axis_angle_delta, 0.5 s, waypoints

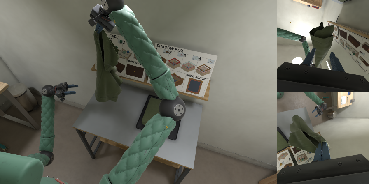R 762 -7 1642, 21 55 -81, 1 82 57, 2. L 707 235 1173, 24 -95 18, 97 24 0, 48. Base. Camera 86 -432 2101, 61 20 -77, 31 -95 1

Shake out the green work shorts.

right position: 0.0 0.0 0.1; gripper: 0.0
left position: 0.0 0.0 0.0
base: 0.0 0.0 0.0
